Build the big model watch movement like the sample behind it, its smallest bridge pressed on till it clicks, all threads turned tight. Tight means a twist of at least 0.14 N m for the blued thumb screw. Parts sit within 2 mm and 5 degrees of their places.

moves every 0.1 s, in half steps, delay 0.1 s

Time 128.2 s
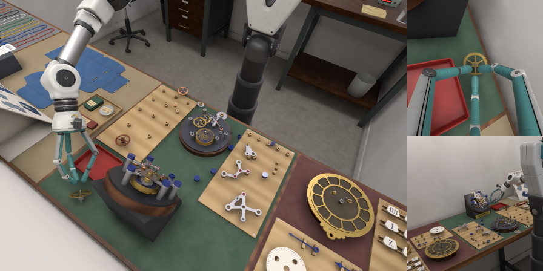C552 R419658326513572431403494476012t500487699i510506699m489507699e432578458

Rm500500501
R504498499498500501500
R508504491495502506500
R515510483494502512500
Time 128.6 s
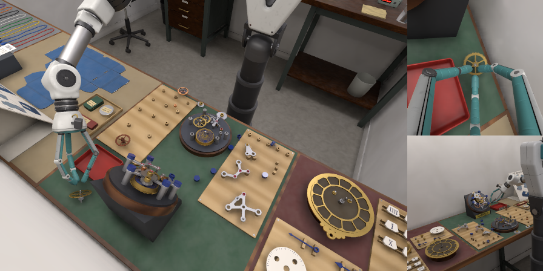C552 R419658326512571431403494476014t500487700i511506700m489507700e433579459

R516516478494502512500
R513516477
R510516480
R505514484t500501499i498499499m502499499
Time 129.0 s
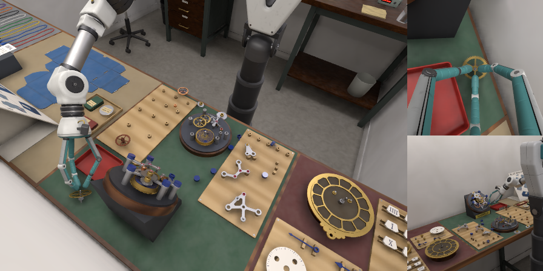C552 R421661323508570429403488477014t500487700i511506700m489507700e434580457

R506508488t500501500i499500500m501500500
R504504492
hold
hold
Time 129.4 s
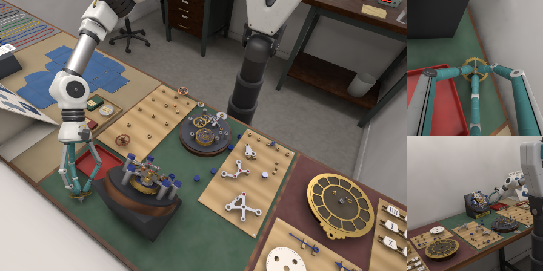C552 R421663321508570429403488477012t500488699i510506700m490506700e435582455

hold
Rt500503500i498498500m502498500
Rt500505500i496497500m504497500
Rt500505500i496497500m504497500
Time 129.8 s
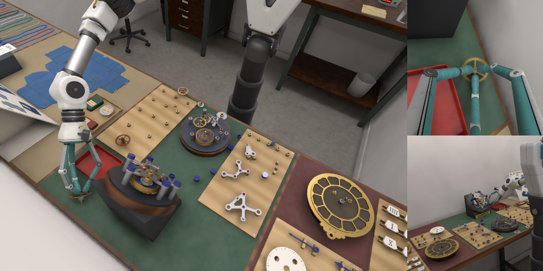C552 R421663321508570429403488477009t500489700i509505700m491506700e435582454

Rt500505500i495497500m505497500
Rt500505500i495497500m505497500
Rt500502499i497499499m503499499
Rt500506497i492496496m507496496
Rt500509496i488493494m512493494
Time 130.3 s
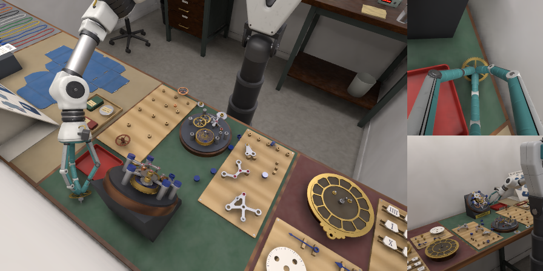C552 R421663321508570429403488477001t500494700i506504701m494504701e435582454

hold
Rt500508497
hold
R504494502
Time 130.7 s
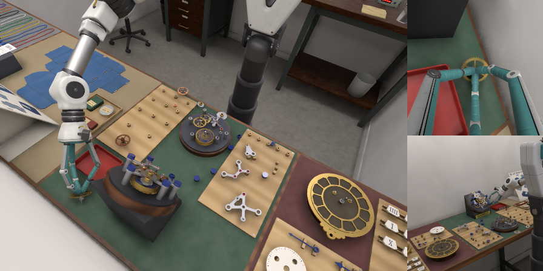C552 R421663321508570429403488477000t500494699i505503699m495503699e435582454

R503482508
R504464515
R508442527500502500500
R518426539503504498500
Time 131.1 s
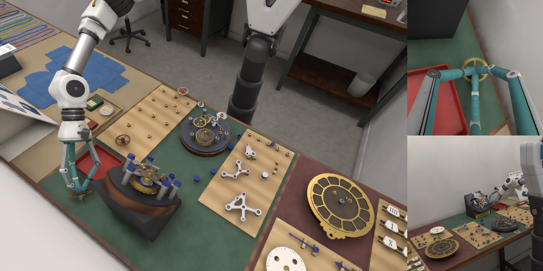C552 R421662321508570429403488477000t500494699i505503699m495503699e434581456

R547424552511510491500
R576428563521516484500
R604442569528522481500e465410527
R617454574533526480500
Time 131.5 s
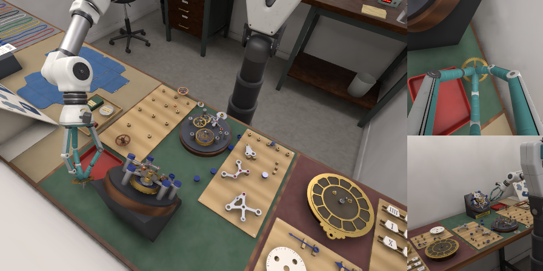C552 R426651328507572431402492481000t500494699i505503699m495503699e428570463

R624462574533530480500
R626468575534532482500
R627472574532534483500
R627474574532534483500
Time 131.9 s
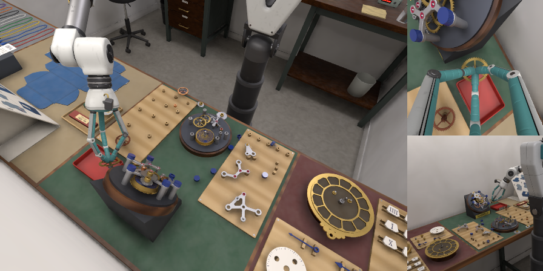C552 R444645340506582443400504495000t500494699i505503699m495503699e425559465

R629480573533534484500
R629484573532534486500
R630488571533534487500e504496456
R629492573531536488500
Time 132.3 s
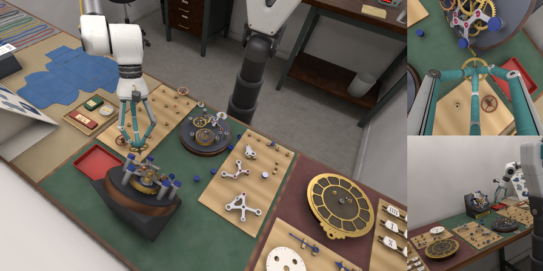C552 R464643352504590457402512515000t500494699i505503699m495503699e425557462

R630494574531536491500
R630494574531536491500
R630494571531536494500
R630496571531538494500
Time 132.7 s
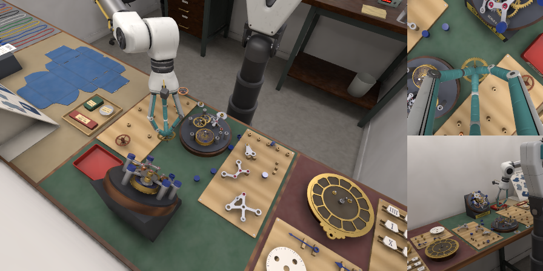C552 R484642364503596471408513536000t500494699i505503699m495503699e426558452

R628498571530538497500
R624502569529536498500e543532412
R609514560527534499500e545532418
R591526549523530500500e545536433
